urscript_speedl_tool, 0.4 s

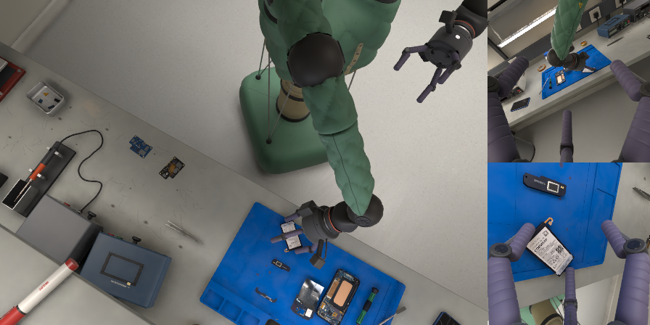R 119 997 120, -63 76 -15, -72 -65 -25, 88. L 387 726 418, -65 9 -76, -76 -3 65, 102. Camera 1025, 1 95 31, 100 -1 0

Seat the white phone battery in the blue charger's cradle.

speedl(in_tool([0.035, 0.117, -0.043, -0.08, 0.17, 0.05]), a=5) # right
rq_move(50) # right
speedl(in_tool([0.000, 0.000, 0.001, 0.00, 0.00, 0.00]), a=5) # left
rq_move(0) # left
